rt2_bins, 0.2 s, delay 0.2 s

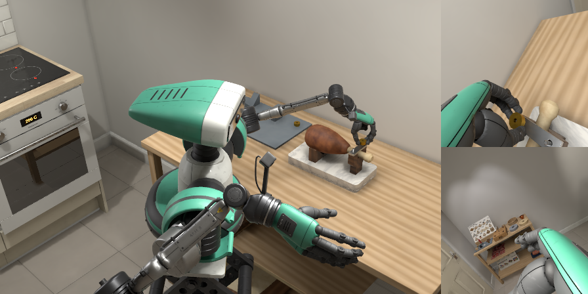R 346 -399 535, 88 28 -37, 34 -94 8, 96, tips 15 -12 123, 21 106 124, 4 106 125, -13 107 122, -28 104 102. L 520 486 154, -1 1 -100, -96 -28 1, 18, tips 16 -32 124, 24 -64 125, 5 -64 124, -10 -40 61, -21 -39 55. Base. Camera 213 -1267 1325, -10 82 -56, 100 7 -6

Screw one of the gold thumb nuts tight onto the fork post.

0 128 128 128 128 128 128 0 128 128 128 128 128 128 128 128 128 128 128 128 128 128 128 127 128 128 129 128 47 246 127 132 130 128 126 129 128 126 129 128 128 127 128 127 127 128 128 128
